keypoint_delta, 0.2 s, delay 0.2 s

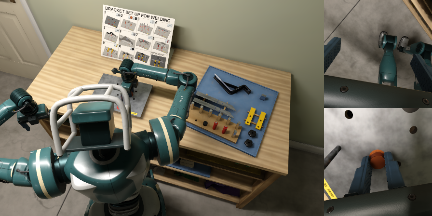R -157 1154 843, 0 100 0, 28 0 96, 22. L -532 1044 581, 0 100 0, 96 0 29, 110. Base. Camera 1200, 1 84 54, 100 -1 0

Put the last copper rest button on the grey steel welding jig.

R500505500506500521494500479 L500500500
